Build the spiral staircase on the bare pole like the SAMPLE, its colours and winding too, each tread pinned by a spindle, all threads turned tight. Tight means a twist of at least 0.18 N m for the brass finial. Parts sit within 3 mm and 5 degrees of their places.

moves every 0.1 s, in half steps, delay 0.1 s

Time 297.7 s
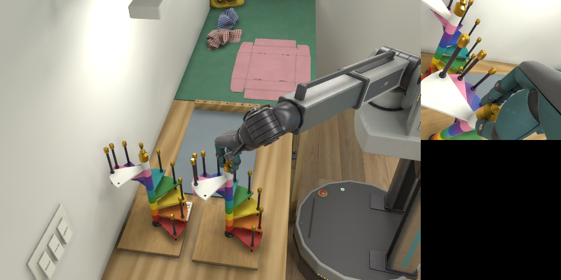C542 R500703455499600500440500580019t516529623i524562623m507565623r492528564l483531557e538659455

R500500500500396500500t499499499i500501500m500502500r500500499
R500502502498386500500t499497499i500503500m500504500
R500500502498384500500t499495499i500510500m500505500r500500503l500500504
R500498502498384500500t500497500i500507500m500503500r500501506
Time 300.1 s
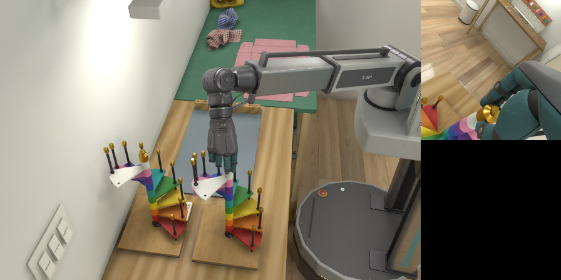C542 R501703455500600500507500400020t514526622i524560622m507563624r491531578l482532571e516659496

Rr500499496
R498500502500504500500t501512497i500495499r500499496l502499496
R498498502500528500500m500493498r500499496l502499496
R498498500500554500500r500499496l501499496
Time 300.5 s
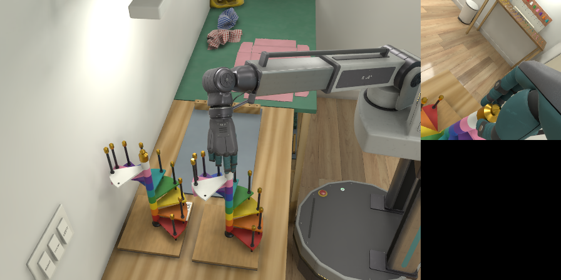C542 R501703455501600500507500400017t515529622i523560622m506563623r491530575l483531567e516659496

R498500500500576500500r500499496l501499496
R496498501500590500500t501513496i499496499r500499496l501500497
R496498501500596500500r500499496l501500497
R497498503500598502500r500499496
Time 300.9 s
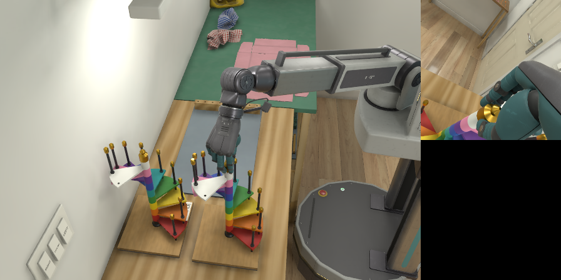C542 R501703455501600500455501411017t514529622i524559622m506563623r492529570l484530561e530659495

R498498502500598502500
R498498502500598502500r500500496l500501499
R497498503500598502500
R497498503500598500500
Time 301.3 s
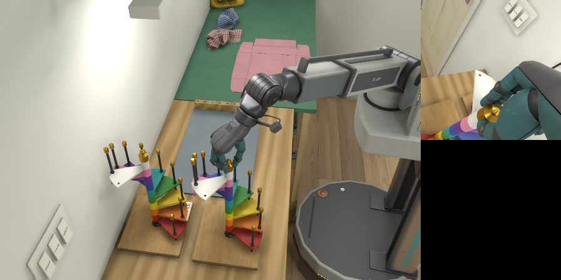C542 R501703455501600500407501464017t514530622i524560622m506563624r492528567l484530558e543660485

R497498505500598500500
R497498505502598500500t502512496m499492496r500500497l500501500
R499498504502598500500
R499498504502596500500
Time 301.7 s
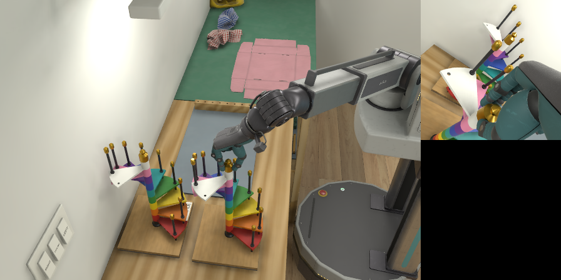C542 R500703455500600499406500535017t514530622i524560622m506563624r492528565l483531557e544659468

R499498504502580500500
R499498504502560498500
R498496502502534498500
hold
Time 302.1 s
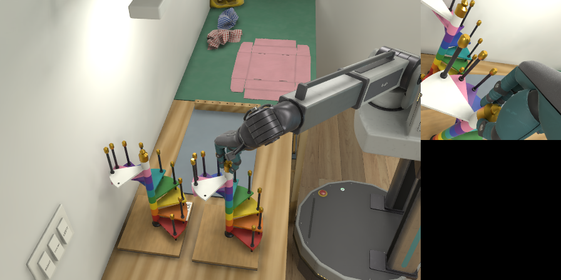C542 R500703455499600499442500582017t515530622i524560622m506563623r492528564l483531556e536659454

hold
R500498502500494500500t501509498i499496499m500494498
R500498502500486500500t500503499i500499499m500498499r500500499
R500498502500466498500t500499500i500501500m500501500r500500501
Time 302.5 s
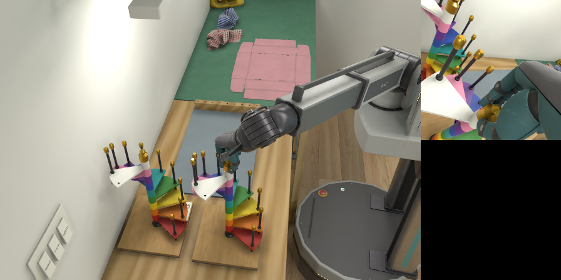C542 R500703455499600500445500584017t514530622i524560622m506564623r492528564l483531556e535659453

R500498502500442498500r499500500
R500498502500416500500t499499500m500501500r500500499
R500500502498394500500t499499500i499500500r500500499
R500500502498386500500t499497500i500502501m500503500r501500500
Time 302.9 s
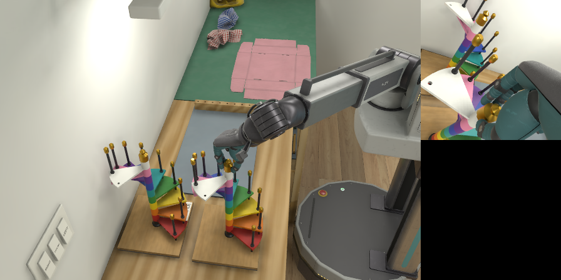C542 R500702455500600500416500555021t515528622i524563623m506565623r492528565l483532557e542659461

R500500502498386500500t500495500i500508501m500506500r500500503l500499504
R500500502498384500500t500496500i500508500m500504499r499501506l500500508
R501500504498384500500t501499500i500505500r499500506l500500505
R501498504498386500500r499502508l500501508
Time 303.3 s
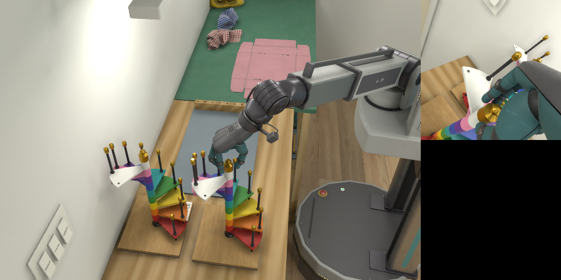C542 R501703455501600501404501473031t514524622i524569624m506570623r492528568l483531560e544660482

R499498504496386499500i500500499r500502505l500501505
R499500504496384499500r500502505
R499498504498388498500l500501502
R498498502498408498500l500501504
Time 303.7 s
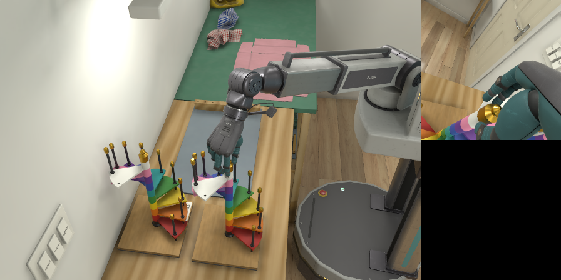C542 R501703455501600501448501415031t515525622i524570623m506570622r492530576l482532567e530660495

R497498503498434498500
R499500504498464498500l500500502
R499500504l500500501
hold
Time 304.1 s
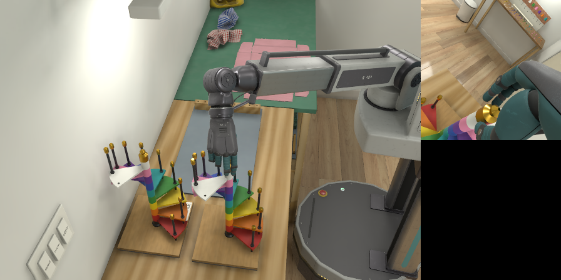C542 R501703455500600500505500400031t515525622i524570623m506570622r492531578l482533570e517659496

hold
Rt500504500i500498500m501498500
Rt500505500i500497500m501496500
Rt500505500i500496500
Rt500499500i500497500m500496500
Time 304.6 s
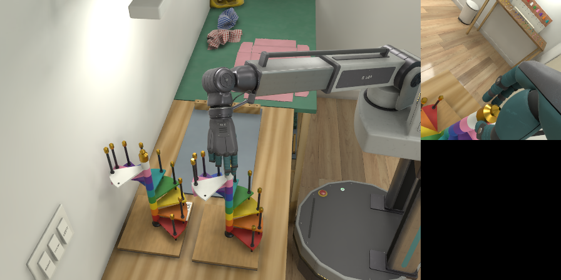C542 R501703455501600500507500400028t515526622i524569623m506569622r492531578l482532570e516659496

Ri500496500m500496500
Ri500496500m500496500
Ri500496500m500496501
Ri500496500m500496501
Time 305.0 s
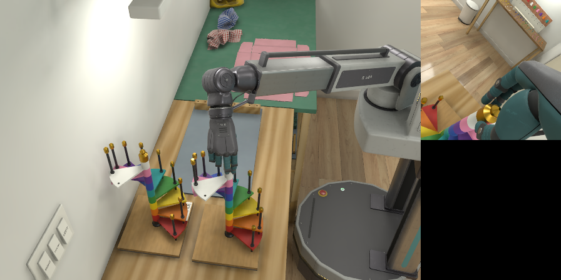C542 R501703455501600500507500400023t515526622i524564623m507564622r492531578l482532570e516659496

Rt500501500i500496499m500501500
Ri500496499
Ri499500500
Rt500506499i499500500m499495499
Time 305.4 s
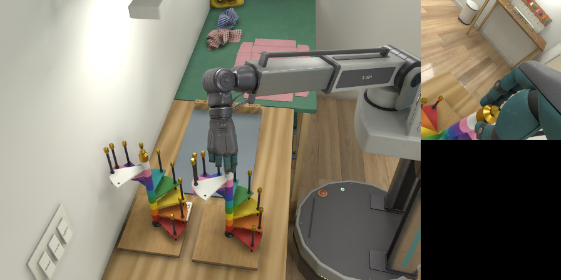C542 R501703455501600500507500400021t515526622i524560622m507563623r492531578l482532570e516659496

Rt500508498i499498500m499493499r500499496l501499497
Rt500506499i500498500m500495499l501499496
R498500502500514500500t500507498i500497499m500495498r500499496
R498500502500540500500t500508498m500494498r500499496l501499496
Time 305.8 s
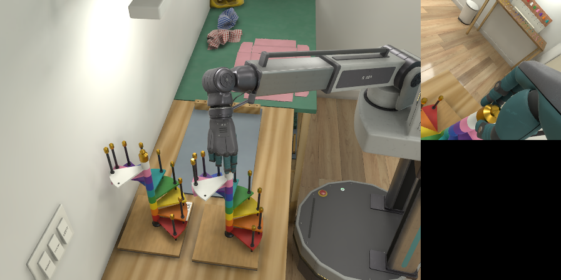C542 R501703455501600500507500400019t515527622i524560622m506562623r492530576l482532567e516659496

R498498502500566500500t501509498r500499496l501500496
R497498503500586500500r500499496l501500496
R498498502500594500500t502510497i499497499m499493497r500499496l501500496
R498498502500598500500t502510497i499496500m499492497r500499496l501500496
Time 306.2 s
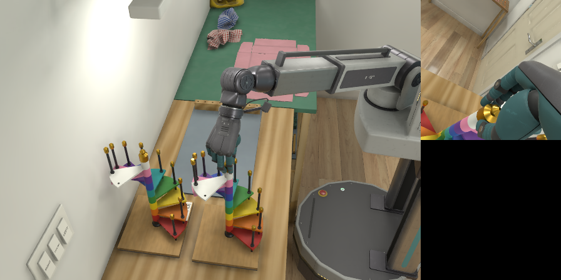C542 R501703455501600500455501411018t515528622i524560622m506562624r492529571l483531562e528660496

R498498502500598502500t502511496i499495499m500491496r500499496
R497498503500598502500t501510497r500499496l500500497
R497498503500598500500r500500496
R498498502500598500500
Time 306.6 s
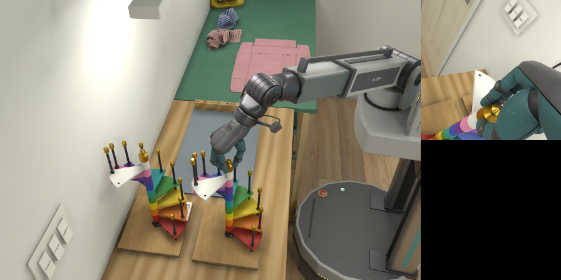C542 R501703455501600499407501464017t515529622i524560622m507563623r492528567l484531557e542660487

R498498502502598502500
R499498504502598502500
R499498504502598500500t502510497m499490496r500501498
R499498504502600498500
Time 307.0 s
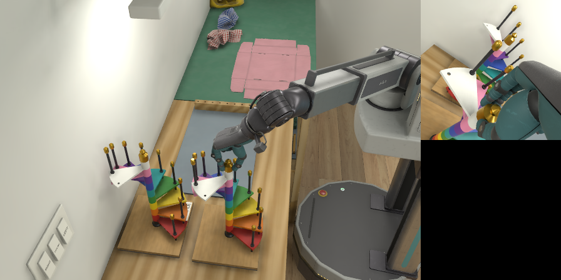C542 R500703455500600499403500526017t515529622i524560622m507563623r492528565l483531556e545659470

R499498504502590500500
R500498502502572500500
R500498502502548498500
R500498502502522498500
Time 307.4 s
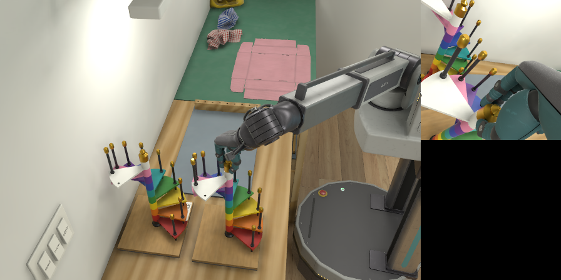C542 R500703455499600499439500579017t515529622i524560622m507562623r492529564l483531556e537659455

hold
hold
R500498502500494498500t501507498i499496499m499493497
R500498500500484498500t500503499i500499500m500498499
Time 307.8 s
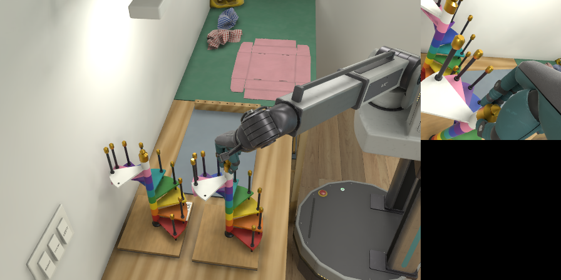C542 R500703456499600500447499585017t515529622i524560622m507562623r492529564l483531556e535659453

R500498500500464500500t500499500i500501500m500501500r500499500
R502498500500442500500r500499500
R500498502500416498500t500499500i500500499r500500499
R500500502500396498500t500499500i500500499m500500499r500501500
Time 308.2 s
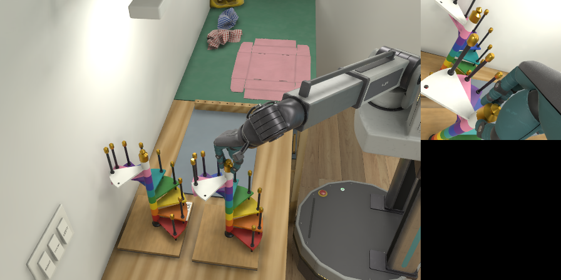C542 R500703455500600500422500562021t516528622i524562623m507565624r492528565l483531556e540659458

R502500502498386500500t500497500i500504500m500502500
R502500502498384500500t499495500m500504500
R500500502498384500500t500497500i500504500m500504500
R500498502498386500500t500499500r500500501l500500501
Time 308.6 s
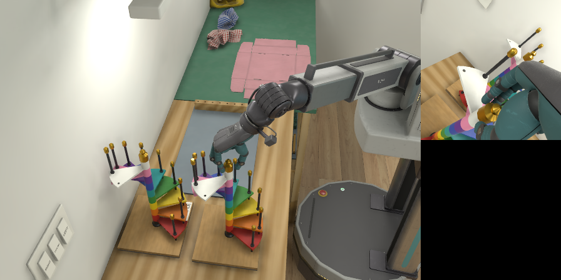C542 R501703455501600501400501494026t516525622i524565623m507567624r493529565l483531556e545660477

R499498504498386498500t500501500i500502500m500502499r499500505l500500506
R499498504498384498500i500502500r499499506l500499507
R499500504498384498500i500502500r499502508l499501507
R499498504496388499500i500502500r500502506l500501504
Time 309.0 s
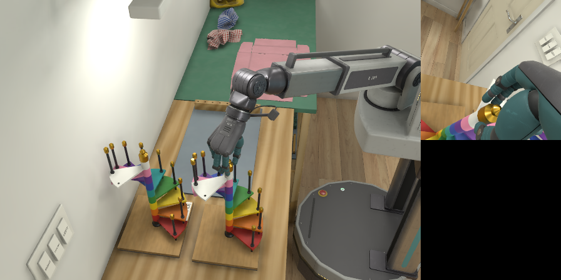C542 R501703455501600502439502421030t516524622i524568623m507570623r492529570l483530561e534660493

R499498504496408499500r500502505
R499498504498434498500r500501504l500501506
R499498504500464498500
hold
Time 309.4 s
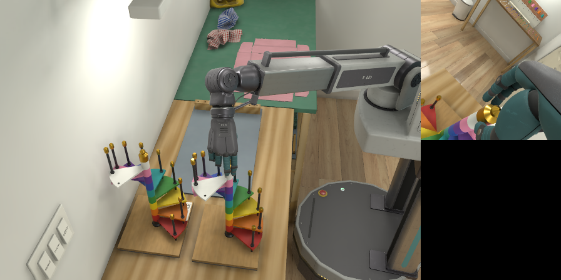C542 R501703455500600500505500400031t516524622i524570623m507570622r492531577l483532568e518659496

hold
hold
Rt499503500i500499500m500497500
Rt499505500i500497500m500496500
Rm500496500
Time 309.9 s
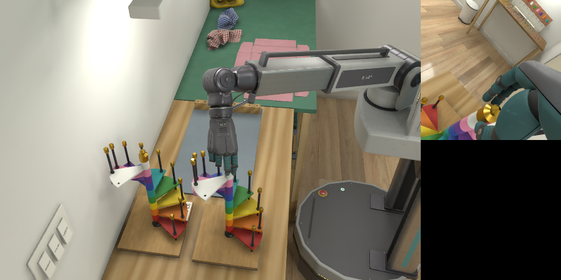C542 R501703455501600500507500400030t515525622i524570623m507570622r492531578l482532570e516659496

Rt500504500i500497500m500496500
Rt500499500i500497500m500496500
Rm500496500
Ri500497500m499500500
R498500502i500497500
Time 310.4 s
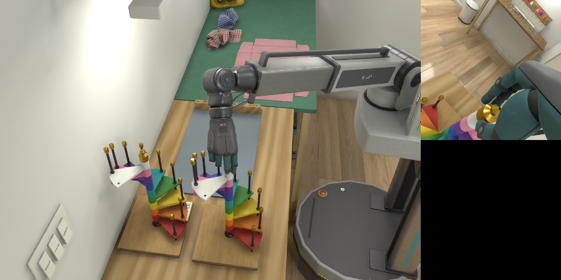C542 R501703455501600500507500400023t515527622i524565623m507564623r492531578l482532570e516659496

Rm500501500
Ri500497500
Ri500497500
hold
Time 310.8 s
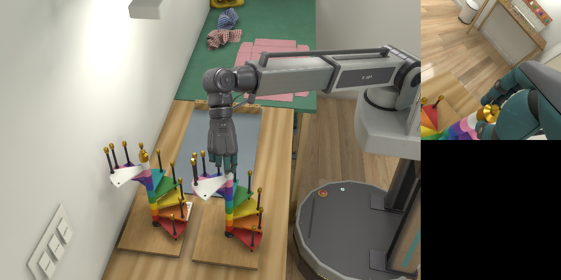C542 R501703455501600500507500400022t515526622i524562623m506564623r492531578l482532570e516659496

Ri500496499
Rt501505499i499498500m500498500r500500499
Rt501508498i499497499m500497499r500499496l501500498
Rt501506498l501499496
R498498502500514500500t500506499r500499496
R498498502500540500500t500507499i499496499m499497499r500499496l501499496
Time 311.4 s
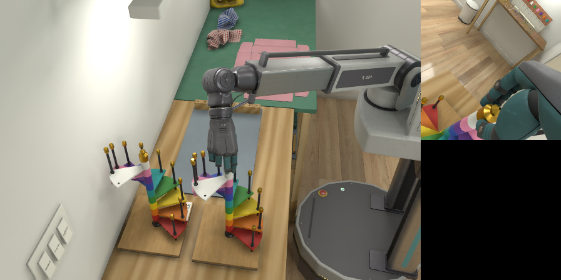C542 R501703455501600500506500400019t515528622i524560622m507563623r492530576l483531567e516659496

R498498502500566500500t500508498i499495499r500499496l501499496
R498498500500584500500t501508498r500499496l501500496
R496500501500594500500m500496499r500499496l501500497
R497498503498598500500t502509497m500495498r500499496l501500497
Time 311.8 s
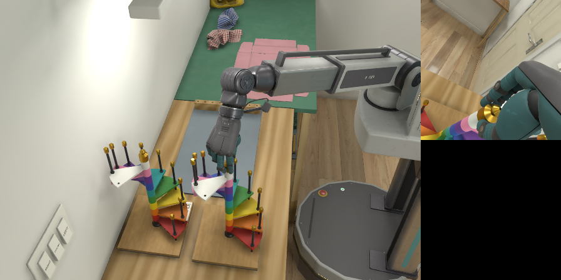C542 R501703455502600501455501411018t514529622i524559622m506564623r492529571l483531562e528660496

R497498503498598502500t502510497i499494499r500499496l500500497
R497500503500596502500t503511497m500494498r500499496
R497498503502598500500t502510497r500500496l500500498
R497498503502598500500
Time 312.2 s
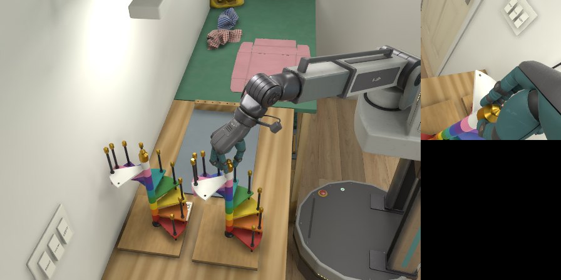C542 R501703455501600499407501463017t514529622i524559622m506563623r492528567l483531558e542660487

R497498505500598502500r500500497
R497498505500598500500
R497498505502598500500
R499498504502598500500
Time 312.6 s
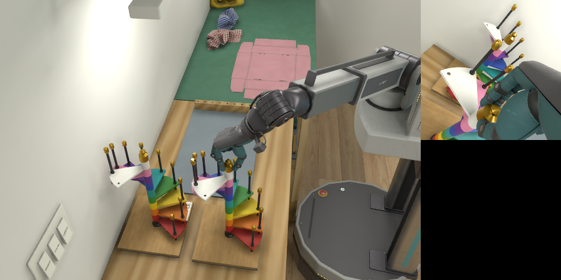C542 R500703455500600499407500536017t514529622i524559622m506563623r492528565l483530557e545659470

R499498504502588500500
R499498504500572500500
R499498504500548500500
hold
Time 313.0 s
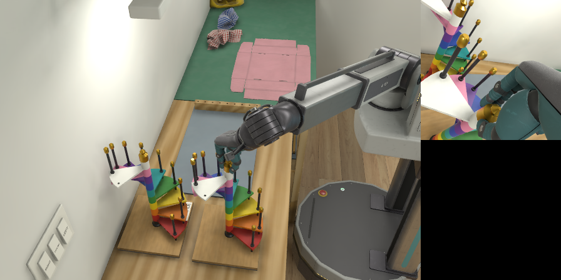C542 R500703455498600499443500582017t514529622i524559622m506563623r492528565l483530557e537659455

R500498502500504498500
hold
hold
R498498502500500500500
hold
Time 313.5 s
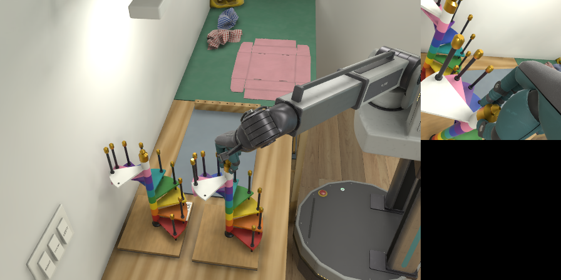C542 R500703455499600500447500585017t514529622i524559622m506563623r492528565l483530557e535659453

hold
hold
R500498502500494500500t501506498i499497499m500497498
R500498502500484500500t500501500i500499500m500499500r500500499
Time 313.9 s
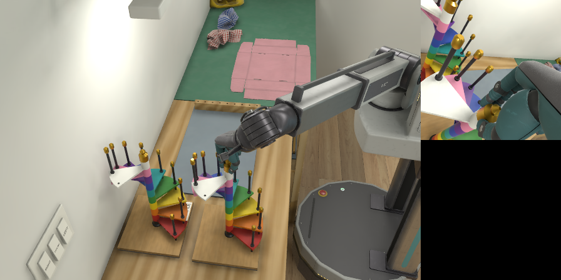C542 R500703455499600500447500585017t514529622i524559622m506563623r492528565l483530557e535659453

R500498502500464498500t500499500i500501500m500501500r500500501
R500498502500442498500r499500500
R500500502500416500500t500499500m500501500r500500499
R500500500498394500500t499499500i500501500m500501500r500500499
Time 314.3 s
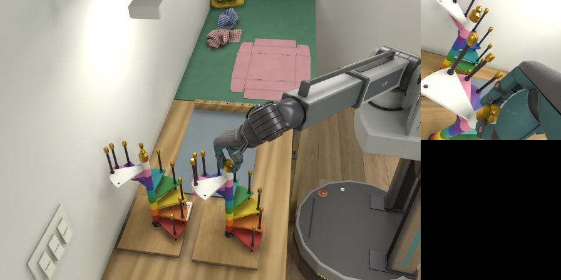C542 R500703455500600500427500569020t515527622i524561623m506564623r492528566l483530557e539659458

R502500502498386500500t499496500i500503501m500504500
R502500502498384500500t500495500i500509501m500506500r500501505l500500506
R500500502498384500500t500497500i499509500l500500505
R500498502498384500500t501500500i499505500m500502500r499500505l499501509
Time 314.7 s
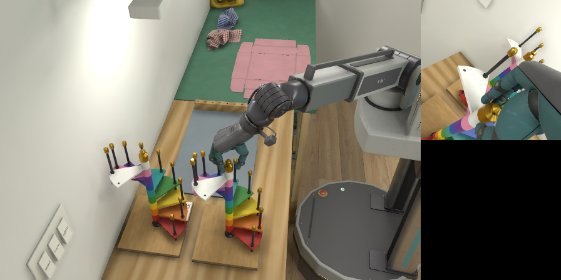C542 R501703455501600501401501484030t514523622i524567624m506570623r492528568l483530560e545660477

R501498504496386501500t501502500r499502506l500501505
R499498504496386501500l500501504
R499498504498384498500t500501500r500502505l500501502
R499498504498388498500r500501503l500501502
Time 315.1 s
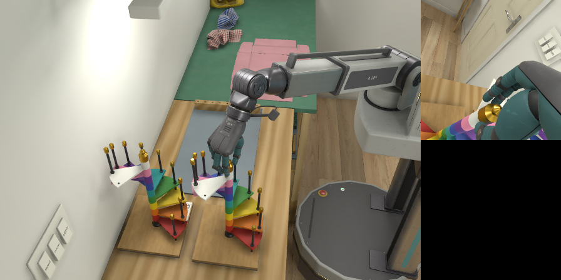C542 R501703455501600501439501421031t515525622i524570623m506571623r492530575l482531566e535660493

R499498504498408498500l500501504
R497498505498434498500l500501504
R498498502498464498500
hold
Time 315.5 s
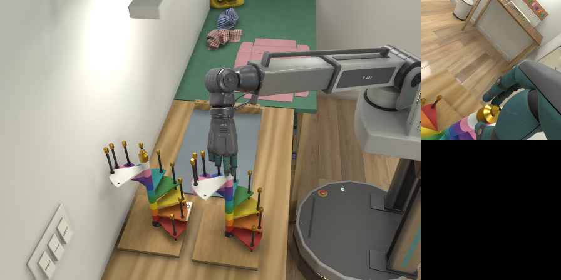C542 R501703455500600501505501400031t515525622i524570623m506571623r492531578l482532570e518659496

hold
hold
Rt500503500i500494500m500496500
Rt500505500i500493500m500495500
Ri500492499m500495500
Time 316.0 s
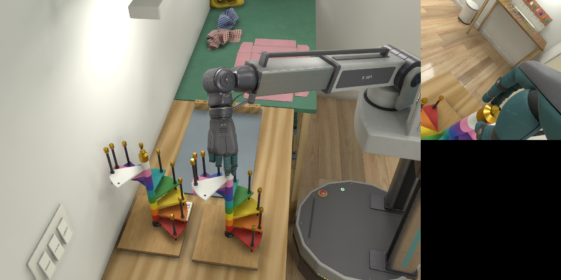C542 R502703455501600500507500400029t515525622i524569623m506570623r492531578l482532570e516659496

R498500502t500499500i500493499m500495500
R498500502t500499500m500495500
Rm500495500
Rt500502499i500501500m500499499
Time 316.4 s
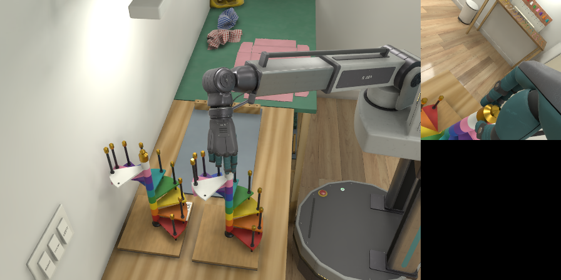C542 R502703455501600500507500400020t515526622i524560622m506563623r492531578l482532570e516659496

Rt500507498i499499499m500498498r500500498l500500499
Rt501512497i499496499m500495498r500499496l501499496
Rt501513497i499495499m499493498
R498498502500514500500t500509498m499494498r500499496l502499496
R498498502500540500500t500507498i500497499m500495498r500499496l501500496
